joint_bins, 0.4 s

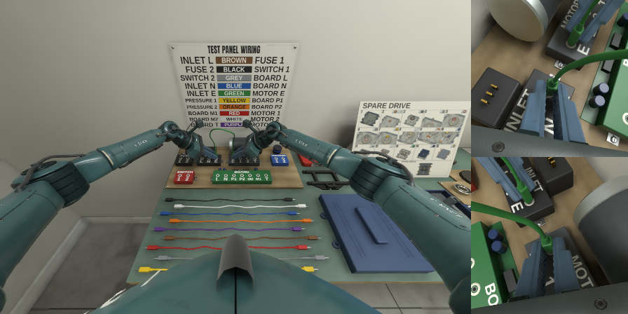R joints 67 19 -76 58 -76 50 -53, 611 1 57, 18 69 -70, 97 -25 1, 10. L joints 67 30 -77 62 -71 53 -59, 610 94 56, 20 -68 -71, -96 -27 -1, 10. Torso joints 418. Base. Head 0 43. Camera 108 0 512, 73 0 -68, 0 -100 0

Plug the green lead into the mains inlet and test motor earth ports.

127 129 129 129 128 127 128 0 128 128 128 129 128 128 128 0 128 128 128 128 128 128
